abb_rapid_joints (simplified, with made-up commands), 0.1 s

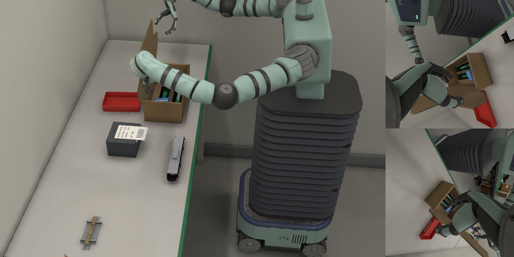R joints 69 37 -11 63 131 -136 -95, 626 -207 231, 60 43 -68, -79 41 -45, 51, tips 13 8 105, 18 72 106, 4 72 105. L joints 75 56 -42 63 154 -111 -90, 599 233 237, 47 -37 -80, 72 69 10, 49, tips 13 -9 105, 18 -70 105, 3 -70 105. Torso joints 233. Base. Camera 280 1711 1270, 8 -76 -64, -99 -11 0
T_ROB_R: MoveAbsJ [69.3,37.3,-11.1,63.5,130.8,-136.2,-95.1], v10, fine, tool0;
T_ROB_R: g_MoveTo 51.5;
T_ROB_R: Set_thumb [12.9,7.6,104.5];
T_ROB_R: Set_index [17.7,71.7,105.6];
T_ROB_R: Set_middle [3.5,71.7,105.3];
T_ROB_L: MoveAbsJ [74.6,56.2,-41.6,62.9,154.3,-110.8,-90.1], v10, fine, tool0;
T_ROB_L: g_MoveTo 48.7;
T_ROB_L: Set_thumb [12.7,-8.6,104.5];
T_ROB_L: Set_index [17.9,-69.8,105.4];
T_ROB_L: Set_middle [3.1,-70.0,105.0];
Set_torso [232.6];
Set_base [0.0,0.0,0.0];

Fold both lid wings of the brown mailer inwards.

T_ROB_R: g_MoveTo 51.8;
T_ROB_R: Set_thumb [13.0,7.3,104.5];
T_ROB_R: Set_index [17.7,71.8,105.6];
T_ROB_L: MoveAbsJ [74.2,56.6,-40.1,63.8,150.9,-112.4,-96.6], v80, fine, tool0;
T_ROB_L: g_MoveTo 49.0;
T_ROB_L: Set_thumb [12.8,-8.1,104.5];
T_ROB_L: Set_index [18.0,-69.9,105.4];
T_ROB_L: Set_middle [3.0,-69.9,105.0];
Set_base [0.0,-0.1,0.0];
